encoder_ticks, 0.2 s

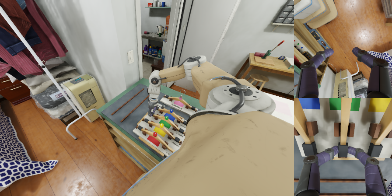R joints 77 61 -103 91 -64 -6 23, 351 -439 52, 1 2 -100, -9 100 2, 14, tips 0 -15 144, 0 15 145. L joints 111 34 -109 109 -77 14 51, 374 249 228, 0 0 -100, 39 92 0, 41, tips 0 29 146, 0 -29 146. Torso joints 635. Base. Head -48 43. Camera 71 -63 650, 49 -55 -68, -75 -67 0
2926,2741,871,3078,1321,1980,2314,14,0,-15,144,0,15,145,3307,2430,803,3285,1168,2203,2623,41,0,29,146,0,-29,146,635,0,0,2048,1499,2536

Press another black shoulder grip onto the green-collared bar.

2907,2729,867,3058,1341,1978,2305,0,0,14,127,0,-28,116,3306,2427,802,3280,1168,2204,2620,41,0,29,146,0,-29,146,634,0,0,2048,1500,2536
